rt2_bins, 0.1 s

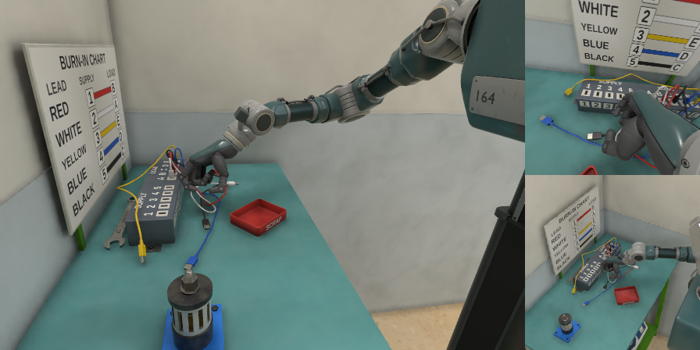R 535 -257 882, 13 47 -87, 97 -26 1, 15, tips 17 26 107, 17 68 108, 6 44 75, -10 40 66, -21 39 60. Base. Camera 516 367 1194, -17 -91 -39, -98 17 4

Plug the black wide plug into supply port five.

0 128 128 121 128 128 128 215 128 128 128 128 128 128 128 128 128 128 128 128 128 128 128 128 128 128
